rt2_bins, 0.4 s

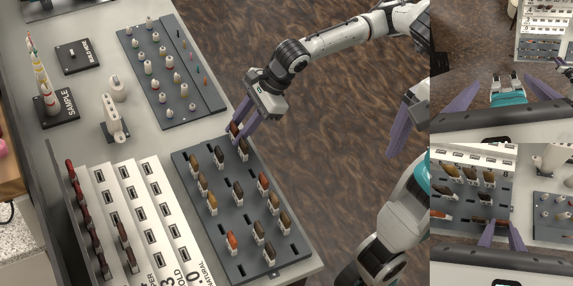R 331 -487 821, 49 -9 -86, -18 -98 0, 33. L 372 12 1297, 0 0 -100, 0 -100 0, 128. Camera 869 206 1991, -33 -48 -81, -83 56 1

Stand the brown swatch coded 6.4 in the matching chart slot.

0 142 126 167 128 128 128 210 128 128 128 128 128 128 0
